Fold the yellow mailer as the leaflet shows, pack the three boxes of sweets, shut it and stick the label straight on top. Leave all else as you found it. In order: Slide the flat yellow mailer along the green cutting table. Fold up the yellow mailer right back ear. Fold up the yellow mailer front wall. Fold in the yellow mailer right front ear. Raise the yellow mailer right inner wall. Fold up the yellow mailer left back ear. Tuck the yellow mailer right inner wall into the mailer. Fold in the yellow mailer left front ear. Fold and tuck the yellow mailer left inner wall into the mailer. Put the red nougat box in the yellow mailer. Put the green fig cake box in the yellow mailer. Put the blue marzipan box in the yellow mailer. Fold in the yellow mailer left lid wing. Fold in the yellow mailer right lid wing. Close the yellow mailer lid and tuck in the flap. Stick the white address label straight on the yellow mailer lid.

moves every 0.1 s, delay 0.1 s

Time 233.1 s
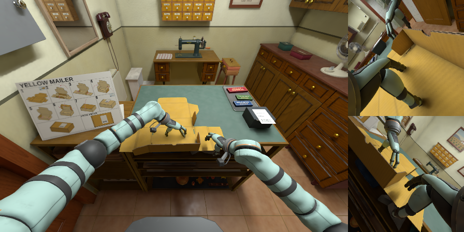C545 R545635327484597517473479594064t512501604i518578605m503577605e607615246 L503643350503600501400503501081t512507602i518412605m504410605e436594294 E500540

R498499494500503500500 L500507496499503501500
R497499493500503500500 L500507495500503500500
R498499494500503500500 L500507495500503500500
R498499496 Lm502499500
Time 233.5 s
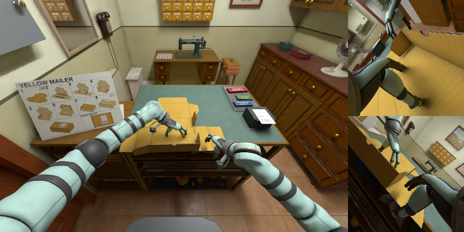C545 R544635325485597517476479595064t512501604i518578605m503577605e606616244 L503643349502600501400502504081t512507602i518412605m502408605e436594294 E500540

L499508497m502500500
L499509497m502501500
R500499500 L499510497m502502500
hold
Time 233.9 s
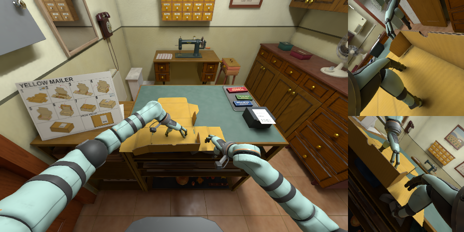C545 R543635324485597517478479595064t512501604i518578605m503577605e605617243 L503643349502600501400502506081t511508602i518412605m503408604e436594295 E500540

Lm502503501
Li500498499
hold
Li500497499m502504502
hold
Lm502505502
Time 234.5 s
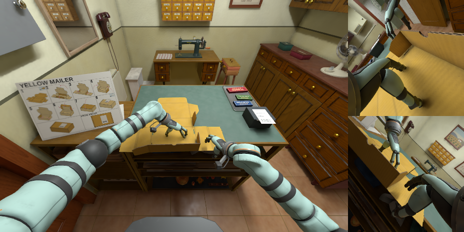C545 R544635324485597517478479595064t512501604i518578605m503577605e605617244 L504643349502600501400502506081t511509602i518412605m503408604e437594295 E500540

hold
Li500501500m502506502
Li500501500
hold
Lt506498500m502507502
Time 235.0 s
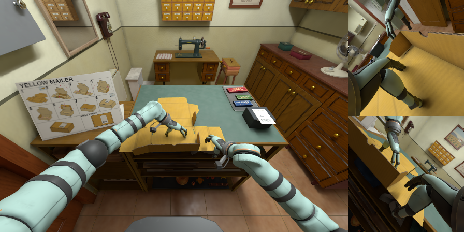C545 R544635324485597517478479595064t512501604i518578605m503577605e605617244 L504643349502600501400502506081t511509602i518411604m504408605e436594295 E500540

hold
Lm502508502
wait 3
Lt505497501m501509502
Lt505496501
hold
hold
Lt506496501m501510502
Lm501510503
hold
Lm501511503
hold
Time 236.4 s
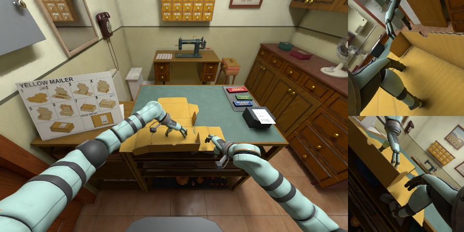C545 R544635324485597517478479595064t512501604i518578605m503577605e605617244 L504643349503600501400503506081t511509602i518411604m503409605e436594295 E500540

Lt506496501
Lm501512502
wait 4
Lm502512501
hold
hold
hold
L497509498m501511502
L497508498
L497507497m501509502
L497506497m500508502
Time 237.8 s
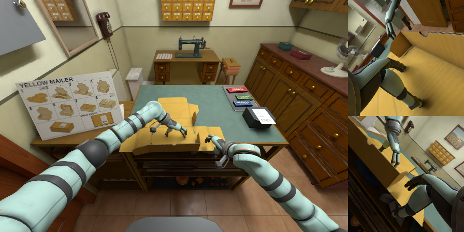C545 R544635324485597517478479595064t512501604i518578605m503577605e605617244 L504643349503600501400503506081t512509602i518411604m504413605e436594294 E500540

R498499497500501500500 L498506497499501501500
R497499493500503500500 L498506496499502501500m501507502
R497498492500503500500 L498507495500503501500t504498500
R497498493500503500500 L498507495500503501500
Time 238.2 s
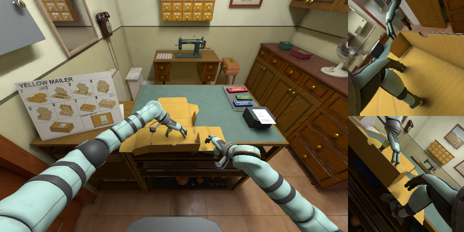C545 R543635323485597518480480596064t512501604i518578605m503577605e604618242 L504643348503600500400503507081t514507602i518411604m502413606e436594294 E500540

L498508495t503499500m502505501
L498509496m502504501
L498510497m502503501
R499499500 L498510498m502501501
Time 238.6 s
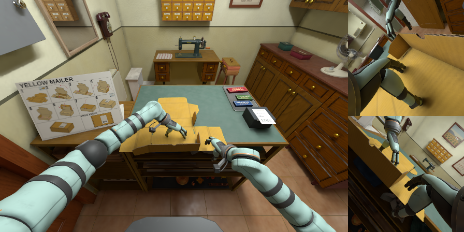C545 R543635321486597518482479596064t512501604i518578605m503577605e603619241 L504643348503600501401503510081t513507602i518411604m503415606e436594294 E500540

L498511498
Lm503500501
Lm503499501
R500500500 Lm503498501
Lm503497501
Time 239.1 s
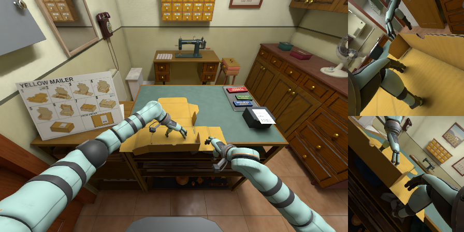C545 R542635322486597518482479596064t512501604i518578605m503577605e603619242 L504643348503600501401503510081t514507602i518411604m503414605e437594295 E500540

Lm502496501
hold
Lm502495501
hold
Lt503500500m502494500
Lm502493500
hold
Lm502493500
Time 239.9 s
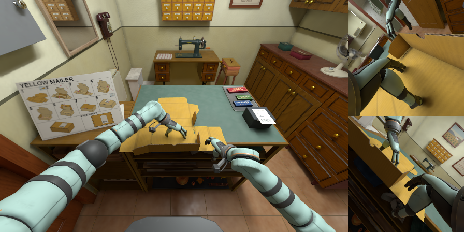C545 R543635322486597518482479596064t512501604i518578605m503577605e603619241 L504643348503600501401503510081t514507602i518411604m504413606e437594295 E500540

Lm502494500
hold
Lm501496500
hold
Lm500498500
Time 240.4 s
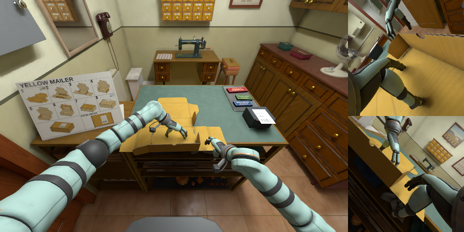C545 R543635322486597518482479596064t512501604i518578605m503577605e603619241 L504643348502600501401502510081t513507602i518411604m505407605e437594295 E500540

Lm499500500
hold
Lm499502500
Lm499502501
Lm498503501
Lm498504502
hold
Lm498505502
Lm498506502
hold
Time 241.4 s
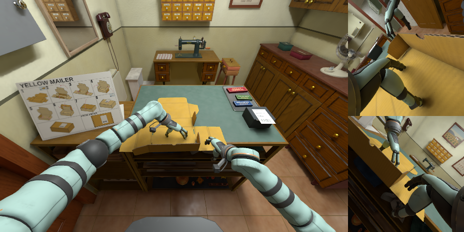C545 R542635322486597518482479596064t512501604i518578605m503577605e603619242 L504643348502600501401502511081t513508602i518411604m504407605e437594295 E500540

Lm498507502
hold
Lm498508502
hold
Lm498509502
hold
Lm498510502
hold
Lm498511502
hold
Lm498512502
hold
hold
Lm498513503
hold
Lt504497501
Lm498514502
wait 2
Lm499513502
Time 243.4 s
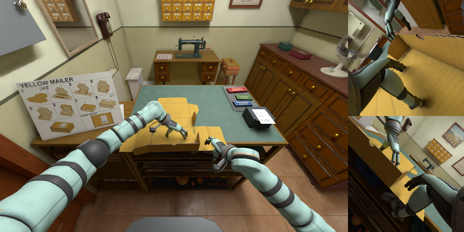C545 R542635322486597518482479596064t512501604i518578605m503577605e603619242 L504643348503600501401503511081t512509602i518411604m503410605e437594295 E500540

hold
hold
Lt504498500
Lm500507502
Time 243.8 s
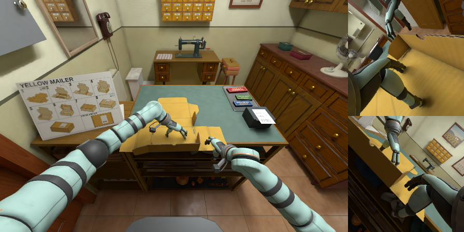C545 R542635322486597518482479596064t512501604i518578605m503577605e603619242 L504643348503600501401503511081t513508602i518411604m503415605e437594295 E500540

Lm500505502
Lm500504502
Lm500503502
Lm500502502
Lm500501502
Lm500500502
Lm500499502
Lm501498501
Lm501497501
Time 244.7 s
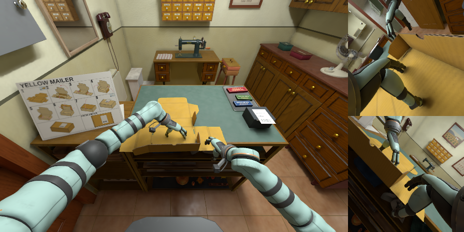C545 R543635322486597518482479596064t512501604i518578605m503577605e603619242 L504643348504600501401504510081t513507602i518411604m503415606e437595295 E500540

hold
Lm500496501
Lm500495501
hold
Lm500494500
L499511498m500493500
hold
Lm500492499
Lm500491499
hold
